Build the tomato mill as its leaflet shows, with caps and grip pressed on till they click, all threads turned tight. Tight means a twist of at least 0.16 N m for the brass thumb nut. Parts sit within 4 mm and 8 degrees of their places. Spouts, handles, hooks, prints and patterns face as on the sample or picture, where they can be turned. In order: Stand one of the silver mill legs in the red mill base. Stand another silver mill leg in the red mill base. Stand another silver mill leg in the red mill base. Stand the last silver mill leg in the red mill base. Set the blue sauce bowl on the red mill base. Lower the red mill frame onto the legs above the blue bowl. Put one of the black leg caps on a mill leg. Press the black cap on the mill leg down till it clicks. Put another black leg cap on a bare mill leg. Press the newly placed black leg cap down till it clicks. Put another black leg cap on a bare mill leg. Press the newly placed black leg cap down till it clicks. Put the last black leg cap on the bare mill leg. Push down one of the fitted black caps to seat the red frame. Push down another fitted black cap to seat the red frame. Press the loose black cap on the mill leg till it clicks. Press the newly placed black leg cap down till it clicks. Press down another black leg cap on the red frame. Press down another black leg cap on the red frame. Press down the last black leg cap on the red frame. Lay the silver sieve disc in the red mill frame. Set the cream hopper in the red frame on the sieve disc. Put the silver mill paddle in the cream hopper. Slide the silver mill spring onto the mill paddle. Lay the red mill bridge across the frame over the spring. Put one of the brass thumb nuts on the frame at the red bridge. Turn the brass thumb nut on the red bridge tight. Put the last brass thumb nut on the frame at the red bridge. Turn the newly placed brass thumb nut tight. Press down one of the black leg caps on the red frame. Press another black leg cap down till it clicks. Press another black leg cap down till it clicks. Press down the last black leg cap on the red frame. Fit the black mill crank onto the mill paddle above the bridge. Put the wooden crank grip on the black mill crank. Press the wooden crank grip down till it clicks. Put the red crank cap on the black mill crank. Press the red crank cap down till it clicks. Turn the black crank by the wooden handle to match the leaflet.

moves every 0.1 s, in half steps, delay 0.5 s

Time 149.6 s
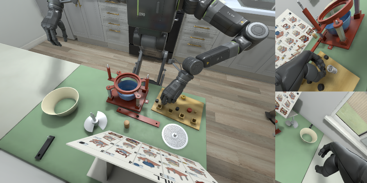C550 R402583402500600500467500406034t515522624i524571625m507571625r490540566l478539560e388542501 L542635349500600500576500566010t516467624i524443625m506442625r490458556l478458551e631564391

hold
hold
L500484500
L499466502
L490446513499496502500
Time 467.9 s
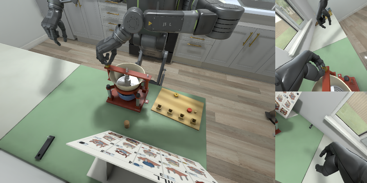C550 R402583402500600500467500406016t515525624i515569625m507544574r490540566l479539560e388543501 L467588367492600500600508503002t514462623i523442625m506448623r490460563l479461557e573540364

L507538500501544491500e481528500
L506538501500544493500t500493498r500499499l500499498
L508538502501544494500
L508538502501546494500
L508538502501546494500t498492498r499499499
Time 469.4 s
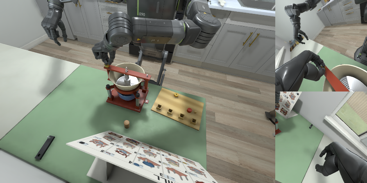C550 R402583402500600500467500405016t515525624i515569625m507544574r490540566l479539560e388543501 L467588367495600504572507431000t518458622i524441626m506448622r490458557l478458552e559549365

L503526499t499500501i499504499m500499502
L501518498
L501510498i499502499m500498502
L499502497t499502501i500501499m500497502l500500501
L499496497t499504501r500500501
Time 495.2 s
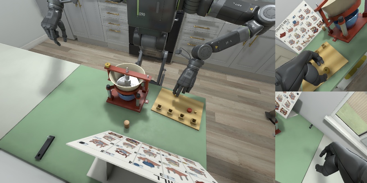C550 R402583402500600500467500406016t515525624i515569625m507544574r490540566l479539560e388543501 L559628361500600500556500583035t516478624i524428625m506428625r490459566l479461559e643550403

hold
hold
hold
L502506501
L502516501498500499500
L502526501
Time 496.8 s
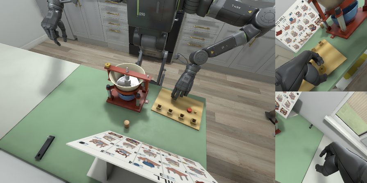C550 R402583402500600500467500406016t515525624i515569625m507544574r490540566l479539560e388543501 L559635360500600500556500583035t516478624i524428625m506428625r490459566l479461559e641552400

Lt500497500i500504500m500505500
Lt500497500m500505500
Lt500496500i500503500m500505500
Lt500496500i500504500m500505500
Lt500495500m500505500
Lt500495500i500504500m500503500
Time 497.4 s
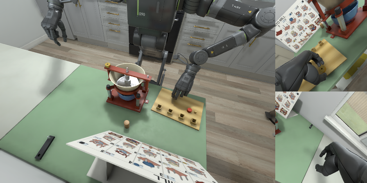C550 R402583402500600500467500406016t515525624i515569625m507544574r490540566l479539560e388543501 L559635360500600499556500583028t515475624i523432625m506433625r490459566l479461559e641552400

Lt500499500i500504501m500500499
Li500504500
Lt501494499i500500499m500503499
Lt501488497i499502498m500506498r500500498l500500499
Lt502483496i499504498m500507498r500500497l500500497
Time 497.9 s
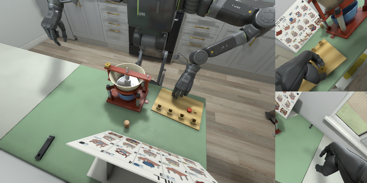C550 R402583402500600500467500406016t515525624i515569625m507544574r490540566l479539560e388543501 L559635361500600500556500583020t515474625i524437625m506439626r490459566l479461559e641552400

Ll501500497
Lt501485496i499506498m500507497r500500497
Lr500500497l501499498
Ll500500498
Lr500500497l500500498
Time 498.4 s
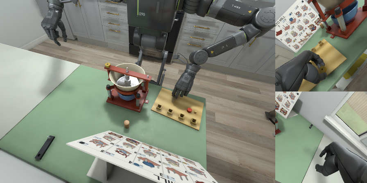C550 R402583402500600500467500406016t515525624i515569625m507544574r490540566l479539560e388543501 L559635361500600500556500583019t515473625i524438625m506440625r490459565l479461559e641552400

L499498497l500500498
L499484497
L498466496r500499497l500499498
L492440498500498500500
L481422496500496500500
L469404493500492500500
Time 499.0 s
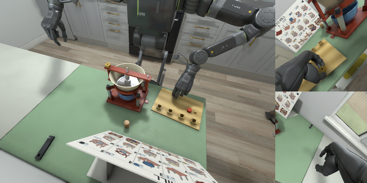C550 R402583402500600500467500406016t515525624i515569625m507544574r490540566l479539560e388543501 L559635361500600500556500583017t515472625i523438625m506440625r490460560l479460554e641552400

L457394490500490500500r500499499l500499499
L452390490501488498500
L451388489501488498500
L451390489502488501500e463462452
L449390488502488501500
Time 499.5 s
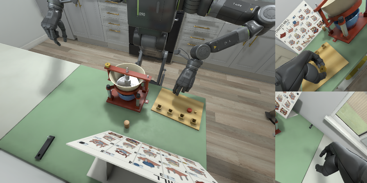C550 R402583402500600500467500406016t515525624i515569625m507544574r490540566l479539560e388543501 L557626360500600499555500584017t515472625i523438625m506440625r490459557l478459552e642550401

L445394486500488500500
L437402485500488500500
L416436480500488500500
L398472476500488500500
L389498475500490500500e381480431
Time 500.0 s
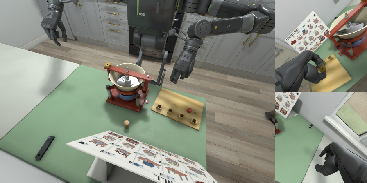C550 R402583402500600500467500406016t515525624i515569625m507544574r490540566l479539560e388543501 L546600358500600500547500588017t515472625i523438625m506440625r490458556l478458551e636544392

L398506476499490502500
L429514483499492502500
L463524492
L491518499
L500508500
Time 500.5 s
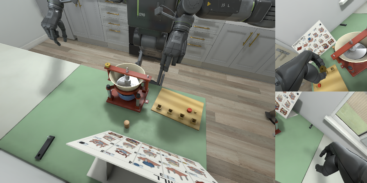C550 R402583402500600500467500406016t515525624i515569625m507544574r490540566l479539560e388543501 L528581354500600500537500593017t515472625i523438625m506440625r490458556l478458551e617535377

hold
hold
hold
hold
L504498500
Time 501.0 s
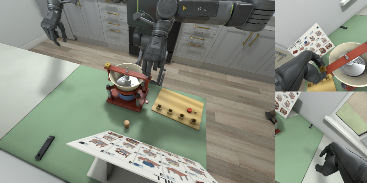C550 R402584402500600500467500406016t515525624i515569625m507544574r490540566l479539560e388543501 L513585350500600500532500595017t515472624i523438625m506440625r490458556l478458551e601535369

L506498501
hold
hold
hold
L502506501i499505499m499508497r499499499
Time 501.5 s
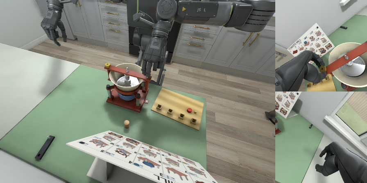C550 R402583402500600500467500406016t515525624i515569625m507544574r490540566l479539560e388543501 L513585350500600500533500595017t515472624i523438625m506440625r490458556l478458551e601535369

L502514501498500499500
L502518501
L503514499
L503508499t500487496
hold
hold
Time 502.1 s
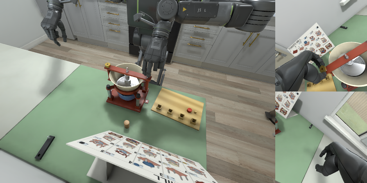C550 R402583402500600500467500406016t515525624i515569625m507544574r490540566l479539560e388543501 L513586350500600500533500595017t515471624i523438625m506440625r490458556l478458551e601535369

hold
L503502499
L503500499
L504498498
hold
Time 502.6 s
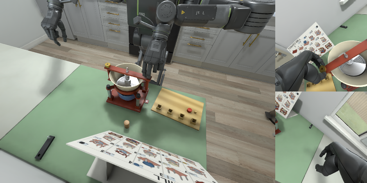C550 R402583402500600500467500406016t515525624i515569625m507544574r490540566l479539560e388543501 L513588350500600499533501595017t515472624i523438625m505441625r489457556l478458551e601536369

L504500500
hold
L502498504
hold
L500498504
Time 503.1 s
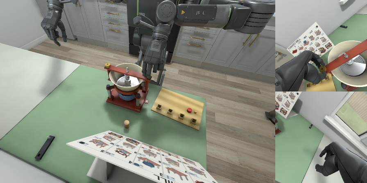C550 R402583402500600500467500406016t515525624i515569625m507544574r490540566l479539560e388543501 L513588350500600499533501595017t515472624i523438625m505441625r489457556l478458551e601536369

Lt499487497
L499498502
L501498498
Lt500489498
L504498498t500491498i500504499m501506497
hold
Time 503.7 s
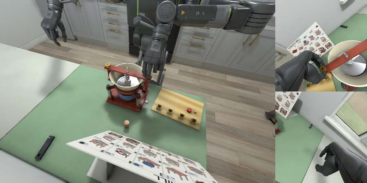C550 R402583402500600500467500406016t515525624i515569625m507544574r490540566l479539560e388543501 L513588350500600499533501595017t515471624i523438625m505441625r489457556l478458551e601536369

L504498500i500503499
L503500502
L503504502
hold
hold
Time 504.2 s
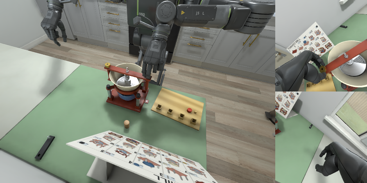C550 R402583402500600500467500406016t515525624i515569625m507544574r490540566l479539560e388543501 L513588350500600499533501595018t514472625i524438625m506441625r489457556l478458551e601536369

hold
L502502501t501489497i499504499m499507497
L502504501499508502500t502487497m499508497
L502504501500544500500
L502500501500584500500i499505498e562500525
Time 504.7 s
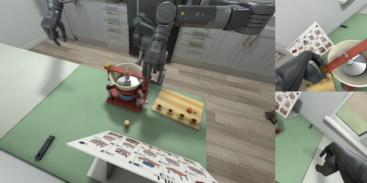C550 R402583402500600500467500406016t515525624i515569625m507544574r490540566l479539560e388543501 L513589350500600499533501595018t514472625i524438625m507440625r489457556l478458551e601537369

L502500501500602500500m500508496e562494528
L501500503502598501500t501486497i499506498m500509496
L501498503501594503500t501484495i499508497m500510495
L501498503499592502500t501483495m499510495
L502498501499590502500i499508498e495512497
L502498501500592500500
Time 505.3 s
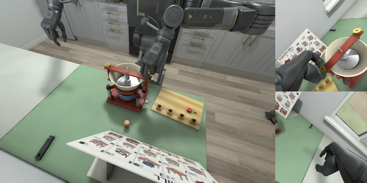C550 R402583402500600500467500405016t515525624i515569625m507544574r490540566l479539560e388543501 L513590350500600499563500577017t515471625i524438625m506440625r489457556l478458551e607538371

L502498501499596502500e465518481
L502500501499604502500
L502498501500612500500
L502498504500620500500e401518466
L502498504502624501500
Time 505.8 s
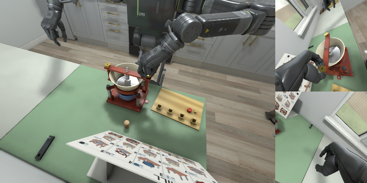C550 R402583402500600500467500406016t515525624i515569625m507544574r490540566l479539560e388543501 L513590350500600500599500512016t515471625i524438625m506441625r489457556l478458551e612539373

L502498504499626502500e380498474
L503500502500626500500
L503498502498626499500e389476491
L503498502498624499500e398452499
L503498502498618499500e411430507
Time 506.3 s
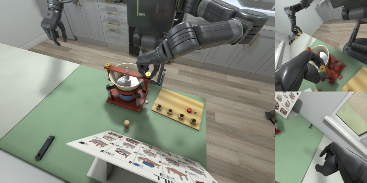C550 R402583402500600500467500406016t515525624i515569625m507544574r490540566l479539560e388543501 L513590351500600500571501430016t515471624i524438625m506441625r489457556l478458551e598544367

L506496501498580499500e442444507
L506498501498536499500
hold
hold
hold
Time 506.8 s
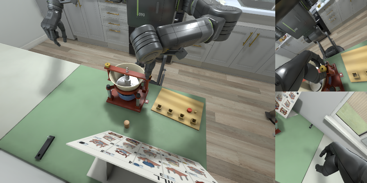C550 R402584402500600500467500406016t515525624i515569625m507544574r490540566l479539560e388543501 L513590351499600501476501403016t515471625i524438625m506441624r489457556l478458551e571541364

hold
L503500499t500487497i498507498m500506498
L504500498498496499500t500496499i499502499m500502499
L504500498498488499500t500501500i500499500m500499500
L504500498500476500500t500501500m500499500
L503500499499444502500t500502500i500498500m500499500e534500497
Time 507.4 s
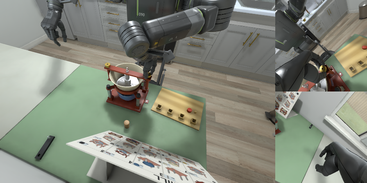C550 R402583402500600500467500406016t515525624i515569625m507544574r490540566l479539560e388543501 L513590351500600501452501412016t515471625i524438625m505442624r489457556l478458551e565534365

L503500499499408502500t501502500i500497500m500498500
L503498499499386502500t501505500i500494500m500493500r500501501l500501501e589496500
L503500502502378501500t500506500i500493500m500490500r500501502
L502496501500378500500t500503500m501490500r500500505l501502505e611492513
L501496503502378501500m501495500r500501504l501501504e611486520
L501496503499378502500r500501507l501501506
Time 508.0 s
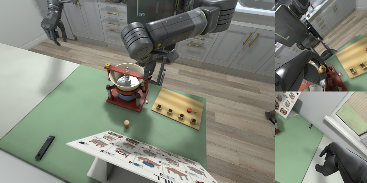C550 R402583402500600500467500406016t515525624i515569625m507544574r490540566l479539560e388543501 L513590351500600500468500405020t515473625i524436625m505439625r489457556l478458551e567534365

L501496503499380502500m500501500e599468534
L502496504499386502500r500501505l501501504
L502496501500392504500m500501500r500500502l500500502e562444537
L501498503500406504500
L501496503501422503500
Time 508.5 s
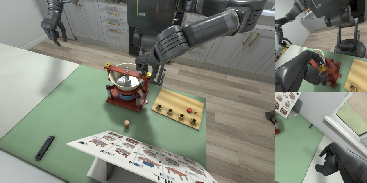C550 R402583402500600500467500405016t515525624i515569625m507544574r490540566l479539560e388543501 L513590350501600500560499420035t515478625i524429625m506427625r490458560l478460555e590533366

L499496502500436500500e486416524
L500498500500440500500
L502498501500440500500e463418522
L502498504500442500500e477458512
L502498501500444500500e491494499
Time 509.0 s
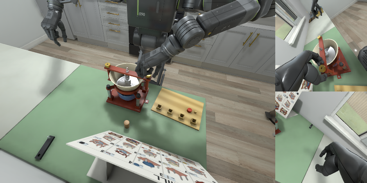C550 R402584402500600500467500406016t515525624i515569625m507544574r490540566l479539560e388543501 L513591350500600500600500499034t515478625i524429625m506428625r490459566l478461559e607522374

L501498498500444500500e500520488
L501500498500438500500e501540479
L501498498500416500500e479536473
L501498498499394502500
L500496500499382502500e407490477
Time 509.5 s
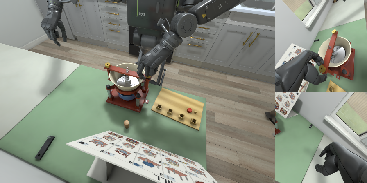C550 R402583402500600500467500406016t515525624i515569625m507544574r490540566l479539560e388543501 L513590351500600500588499548034t515478625i524429625m506428625r490459566l478461560e602505379

L499498502500378500500
L500498500500378500500e379484488
L502500501501380498500
L504500500501378498500
L503500502501378498500e404516496
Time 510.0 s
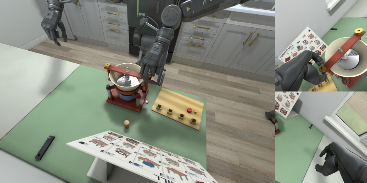C550 R402583402500600500467500406016t515525624i515569625m507544574r490540566l479539560e388543501 L513590350500600501544499590034t515478625i524429625m506428625r490459566l478461560e598511374

L502500501501378498500
L501498503501392498500e432512504
L502498501500432500500
hold
hold
